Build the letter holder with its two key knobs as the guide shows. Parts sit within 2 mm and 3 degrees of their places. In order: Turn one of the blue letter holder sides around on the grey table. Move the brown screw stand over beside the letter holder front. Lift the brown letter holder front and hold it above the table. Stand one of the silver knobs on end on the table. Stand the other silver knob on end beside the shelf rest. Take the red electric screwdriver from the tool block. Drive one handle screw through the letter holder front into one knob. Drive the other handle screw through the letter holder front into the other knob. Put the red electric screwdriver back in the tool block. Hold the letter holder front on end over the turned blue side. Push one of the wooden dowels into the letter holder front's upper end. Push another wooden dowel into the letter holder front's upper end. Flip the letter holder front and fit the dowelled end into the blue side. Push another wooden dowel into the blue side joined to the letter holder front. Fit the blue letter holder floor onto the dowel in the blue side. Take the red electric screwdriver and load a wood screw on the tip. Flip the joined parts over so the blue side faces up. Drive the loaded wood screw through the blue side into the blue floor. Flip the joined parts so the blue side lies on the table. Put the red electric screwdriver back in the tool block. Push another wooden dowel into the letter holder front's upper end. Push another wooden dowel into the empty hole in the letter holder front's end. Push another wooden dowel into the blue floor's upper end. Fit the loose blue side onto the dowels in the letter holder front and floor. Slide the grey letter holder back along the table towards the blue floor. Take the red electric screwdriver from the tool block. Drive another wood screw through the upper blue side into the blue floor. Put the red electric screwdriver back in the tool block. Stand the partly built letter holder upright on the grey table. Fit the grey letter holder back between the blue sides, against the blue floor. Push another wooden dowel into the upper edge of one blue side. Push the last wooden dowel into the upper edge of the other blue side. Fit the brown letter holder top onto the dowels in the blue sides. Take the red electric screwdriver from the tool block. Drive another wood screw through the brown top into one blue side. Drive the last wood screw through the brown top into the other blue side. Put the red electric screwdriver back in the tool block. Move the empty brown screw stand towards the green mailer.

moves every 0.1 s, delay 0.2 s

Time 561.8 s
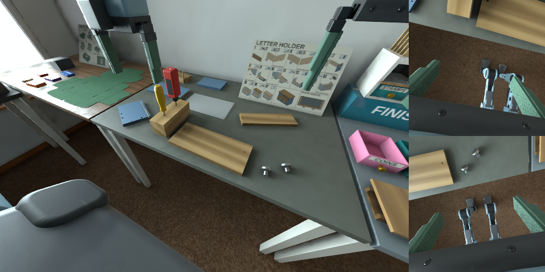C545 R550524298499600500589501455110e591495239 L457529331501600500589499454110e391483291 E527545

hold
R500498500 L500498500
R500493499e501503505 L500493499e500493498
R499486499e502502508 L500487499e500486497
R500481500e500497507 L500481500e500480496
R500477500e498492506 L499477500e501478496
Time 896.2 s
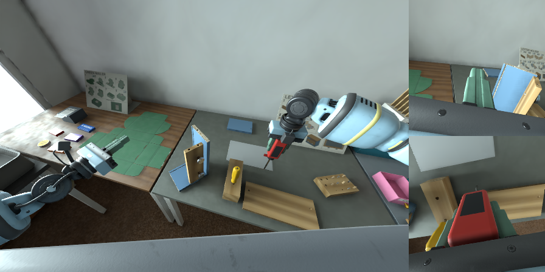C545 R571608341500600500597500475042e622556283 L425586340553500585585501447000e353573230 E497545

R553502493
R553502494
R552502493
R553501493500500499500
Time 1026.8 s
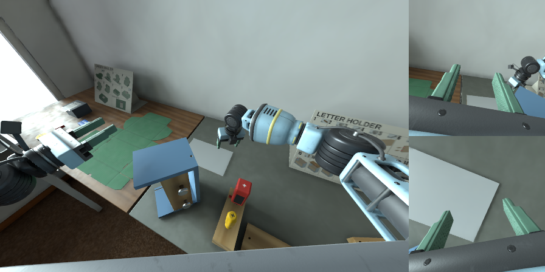C545 R527630367498598517599500513080e582563304 L425562330553500585585500447052e349555222 E497545

R500500500
hold
R500499500 L500499500
R499490501501500500500e497505495 L500491499501500500500e502505497
R499478502e492509488 L500481499e504504494
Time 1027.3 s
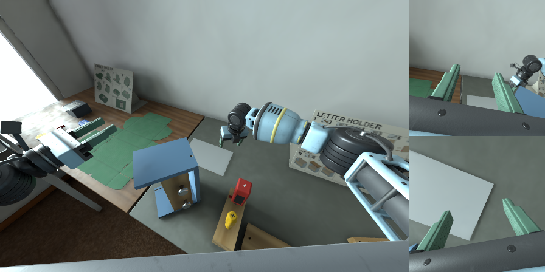C545 R528629367498598517599500513080e583563304 L425562330553500585585500447052e349555222 E497545

R500473502501500500500e486506484 L500475498501500500500e505498494
R500480500e482503483 L500478499e505494496
R500490499e479505483 L500488501e505495497
R500503497498500500500e480513486 L500500502498500501500e504500499
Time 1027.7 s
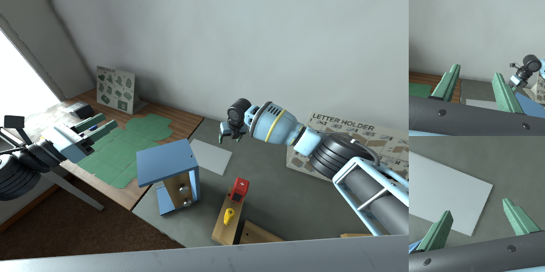C545 R527626372497598519599500514080e579571304 L425560334553498585585501447052e350561225 E497545

R500510496e488515492 L500506502e502504500
Re497510498 L500505501499500500500e500503501
hold
hold
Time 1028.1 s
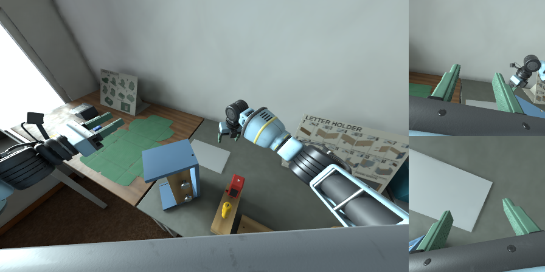C545 R527633377497599516599500514080e571582305 L425565341553500585585500447052e352568231 E497545

hold
B500502499
B500506496
L499500500 B499512493
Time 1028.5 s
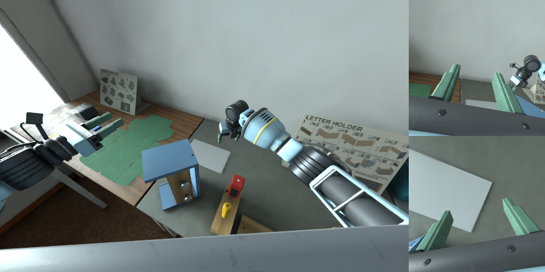C545 R527632377497599517599500514080e572582304 L425564340553500585585500447052e351567231 E497545

B498517489
B498522486
B498526483
B498530481
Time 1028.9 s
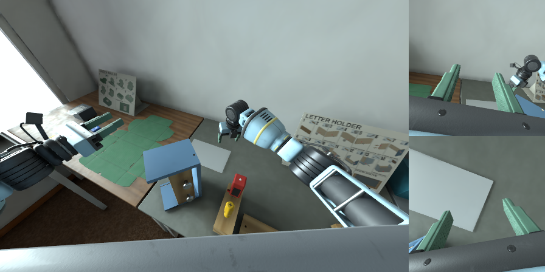C545 R527632377497598517599500514080e571582304 L424564340553500585585500447052e351567230 E497545

B498533479
B497535478
B497536477
B497536476
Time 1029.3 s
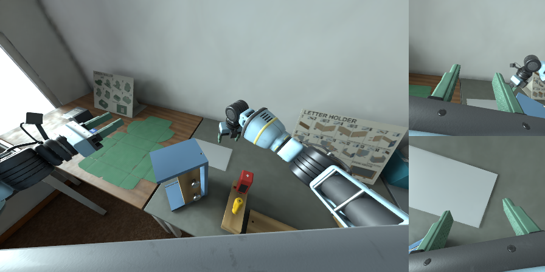C545 R527632377497598517599500514080e571582304 L424564340553500585585500447052e351567230 E497545

B498536477
B498534478
R500500501 B498532480
B497529482
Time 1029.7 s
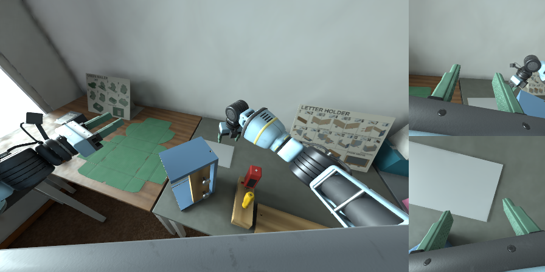C545 R527631377497598517599500514080e572582305 L425564341553500585585500447052e351567231 E497545

B498525484
B498520486
B499515490
B499510494
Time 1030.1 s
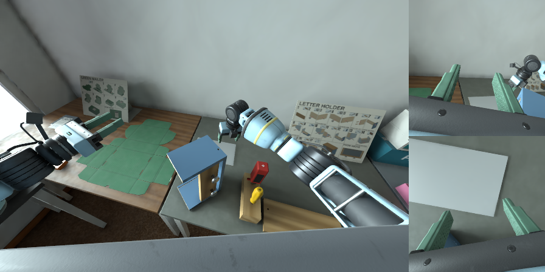C545 R527631377497598517599500514080e572582305 L425564341553500585585500447052e352567231 E497545

hold
hold
hold
hold
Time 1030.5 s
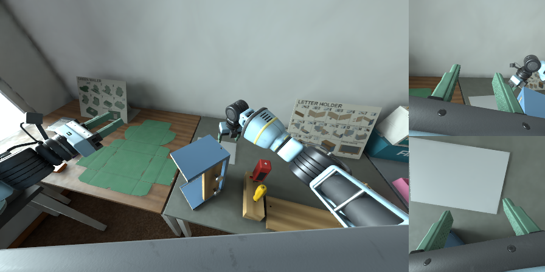C545 R527631377498598517599500514080e572582304 L425564340553500585585500447052e352567230 E497545

hold
hold
hold
hold
